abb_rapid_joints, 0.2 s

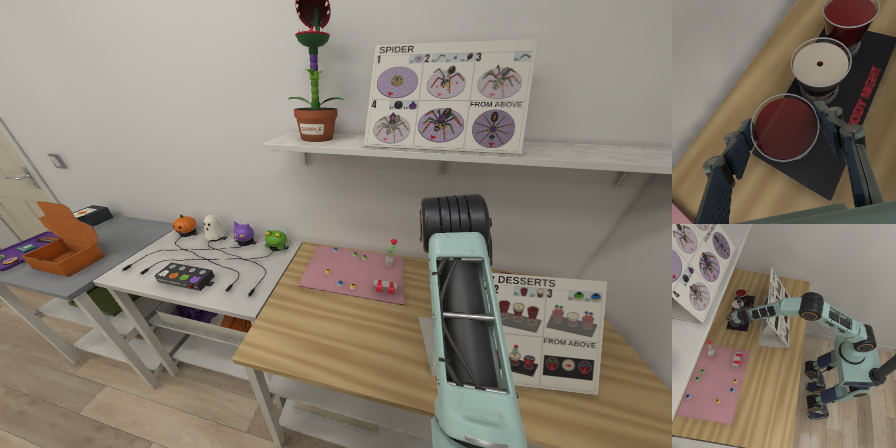R joints 1 51 -16 82 -46 25 -94, 705 -261 95, 37 -55 -75, -82 -57 1, 73. Torso joints 357. Base. Head 5 31. Camera 10 142 697, 85 7 -52, 9 -100 0
MoveAbsJ [0.6,51.4,-15.7,82.2,-45.6,25.1,-94.0], vmax, fine, tool0;
g_MoveTo 72.7;
Set_torso [357.2];
Set_base [0.0,0.0,0.0];
Set_head [4.9,31.1];

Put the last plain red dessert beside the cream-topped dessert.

MoveAbsJ [0.2,52.3,-16.3,82.2,-46.0,24.4,-92.9], vmax, fine, tool0;
g_MoveTo 66.8;
Set_base [0.0,-0.1,0.0];
Set_head [4.9,31.0];
